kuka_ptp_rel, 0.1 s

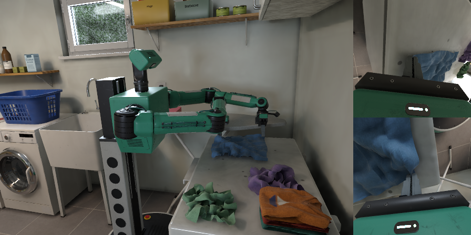R joints 84 -23 -88 70 -97 92 -167, 428 303 31, 0 1 -100, -99 17 0, 2. L joints 84 51 -90 72 121 -73 -165, 691 318 24, 0 -57 -82, 1 -82 57, 2. Torso joints 556. Base. Camera 538 -1163 551, -24 93 -26, 97 24 -6

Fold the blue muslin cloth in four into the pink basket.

R: PTP_REL {A1 -0.32, A2 0.51, A3 -0.07, A4 1.11, A5 -0.63, A6 -0.90, A7 1.84}
R: GRIP(2.3)
L: PTP_REL {A1 -0.06, A2 -0.05, A3 0.01, A4 -0.09, A5 -0.01, A6 0.02, A7 -0.06}
L: GRIP(5.2)
